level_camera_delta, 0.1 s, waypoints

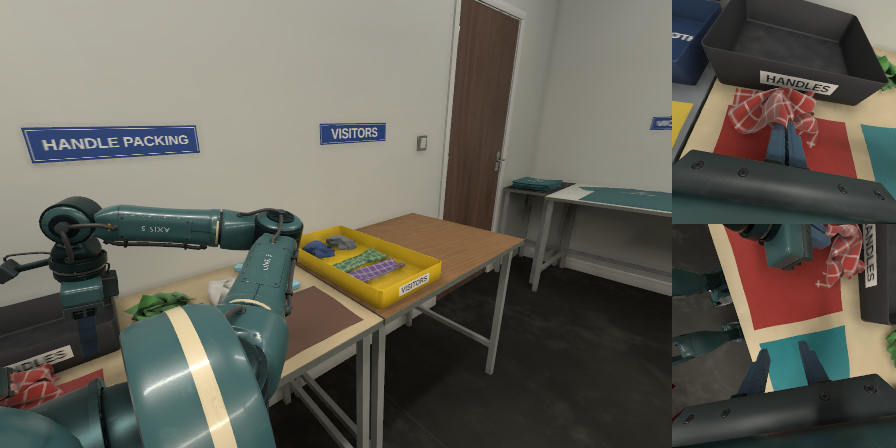R -422 326 426, -14 99 -2, -62 -7 78, 41. L -620 435 415, -41 65 64, 83 -1 55, 2. Base. Camera 1287, -1 30 95, 100 2 0

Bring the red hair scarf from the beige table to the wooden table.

R500500499500500500500 L496477503497510498498 B500499500
